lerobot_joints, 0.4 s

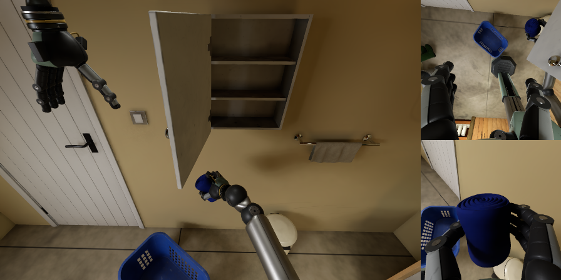R joints 16 -2 -18 88 -20 -47 72, 685 21 1008, 69 43 -58, 69 -63 36, 73, tips 0 -52 145, 23 38 147, 0 38 147, -23 38 147. L joints 156 -6 142 77 82 70 -43, 527 317 1484, 0 0 -100, 0 -100 0, 126, tips 0 76 145, 23 -74 147, 0 -74 147, -23 -74 147. Torso joints 906. Camera 144 3 1650, 82 2 -58, 2 -100 0
{"right_j1.pos": 15.7, "right_j2.pos": -1.9, "right_j3.pos": -17.7, "right_j4.pos": 87.6, "right_j5.pos": -19.7, "right_j6.pos": -46.8, "right_j7.pos": 72.4, "right_grip.pos": 58, "right_thumb_x.pos": 0.0, "right_thumb_y.pos": -51.8, "right_thumb_z.pos": 144.7, "right_index_x.pos": 23.0, "right_index_y.pos": 37.8, "right_index_z.pos": 147.1, "right_middle_x.pos": 0.0, "right_middle_y.pos": 38.5, "right_middle_z.pos": 147.0, "right_ring_x.pos": -23.0, "right_ring_y.pos": 37.8, "right_ring_z.pos": 146.9, "left_j1.pos": 155.8, "left_j2.pos": -6.1, "left_j3.pos": 141.9, "left_j4.pos": 76.6, "left_j5.pos": 81.9, "left_j6.pos": 70.5, "left_j7.pos": -42.6, "left_grip.pos": 100, "left_thumb_x.pos": 0.0, "left_thumb_y.pos": 75.7, "left_thumb_z.pos": 144.9, "left_index_x.pos": 23.0, "left_index_y.pos": -74.1, "left_index_z.pos": 146.5, "left_middle_x.pos": 0.0, "left_middle_y.pos": -74.1, "left_middle_z.pos": 146.5, "left_ring_x.pos": -23.0, "left_ring_y.pos": -74.1, "left_ring_z.pos": 146.5, "t1.pos": 906.0}

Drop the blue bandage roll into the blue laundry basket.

{"right_j1.pos": 18.0, "right_j2.pos": -2.0, "right_j3.pos": -31.8, "right_j4.pos": 77.5, "right_j5.pos": -15.5, "right_j6.pos": -48.4, "right_j7.pos": 62.7, "right_grip.pos": 46, "right_thumb_x.pos": 0.0, "right_thumb_y.pos": -45.4, "right_thumb_z.pos": 144.7, "right_index_x.pos": 23.0, "right_index_y.pos": 33.7, "right_index_z.pos": 146.5, "right_middle_x.pos": 0.0, "right_middle_y.pos": 35.0, "right_middle_z.pos": 146.8, "right_ring_x.pos": -23.0, "right_ring_y.pos": 35.2, "right_ring_z.pos": 146.7, "left_j1.pos": 155.8, "left_j2.pos": -6.1, "left_j3.pos": 141.8, "left_j4.pos": 76.6, "left_j5.pos": 81.9, "left_j6.pos": 70.5, "left_j7.pos": -42.6, "left_grip.pos": 100, "left_thumb_x.pos": 0.0, "left_thumb_y.pos": 75.7, "left_thumb_z.pos": 144.9, "left_index_x.pos": 23.0, "left_index_y.pos": -74.1, "left_index_z.pos": 146.5, "left_middle_x.pos": 0.0, "left_middle_y.pos": -74.1, "left_middle_z.pos": 146.5, "left_ring_x.pos": -23.0, "left_ring_y.pos": -74.1, "left_ring_z.pos": 146.5, "t1.pos": 906.0}
